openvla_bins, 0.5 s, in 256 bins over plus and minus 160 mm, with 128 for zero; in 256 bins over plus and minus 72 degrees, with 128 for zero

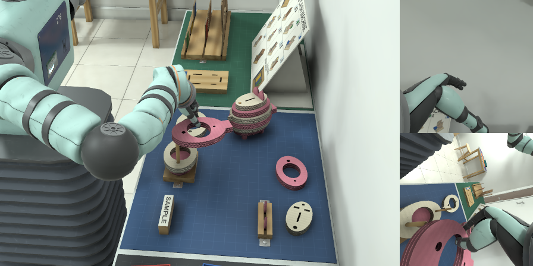R -7 -33 1209, 42 70 58, -7 -61 79, 7, tips 13 24 105, 13 51 106, 5 37 59. L 61 -503 1240, 23 88 -43, -97 24 -2, 81, tips 13 10 103, 18 -89 104, 3 -89 105. Base. Camera 877, -2 -79 -61

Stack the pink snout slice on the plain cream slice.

107 124 132 127 99 106 0 129 128 128 128 128 128 128 128 128 128 128 128 128 128 128 255 128 128 128 128 128 128 128 128 128 128 128 128
